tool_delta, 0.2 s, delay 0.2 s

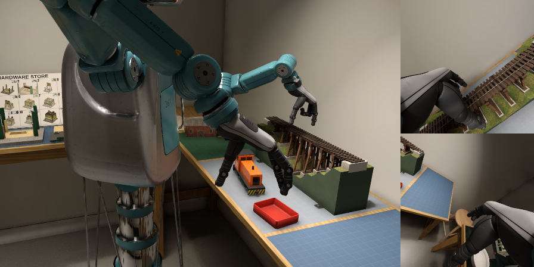R 101 301 605, 0 100 0, 99 0 -14, 96, tips 15 -12 123, 21 106 124, 4 106 125. L 390 381 1285, -9 99 -13, -92 -14 -36, 58, tips 15 3 125, 15 -97 125, 6 -43 74. Base. Camera 608, 1 32 95, 100 -2 0

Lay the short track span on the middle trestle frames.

R500500500 L504572460500500500499t500500500i500500500m500500499 B500500500
